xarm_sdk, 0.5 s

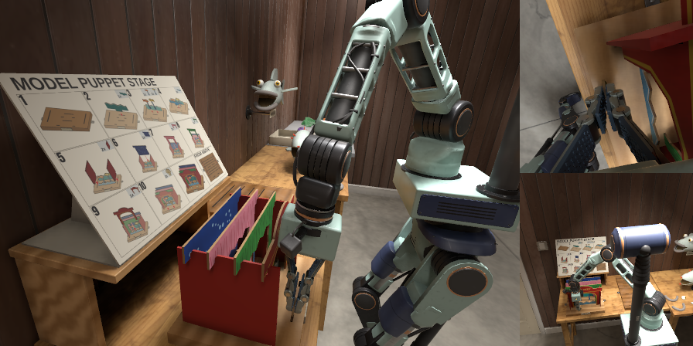R 338 435 51, 9 0 -100, 100 -1 9, 3. Base. Camera 302 857 448, 25 -91 -33, -96 -27 3
arm.set_servo_cartesian([337.9, 435.3, 51.2, 175.0, -0.1, 89.6])
arm.set_gripper_position(17)
base.move(0.0, 0.0, 0.0)

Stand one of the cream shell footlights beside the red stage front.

arm.set_servo_cartesian([339.7, 435.8, 44.0, 175.0, -0.1, 89.6])
arm.set_gripper_position(0)
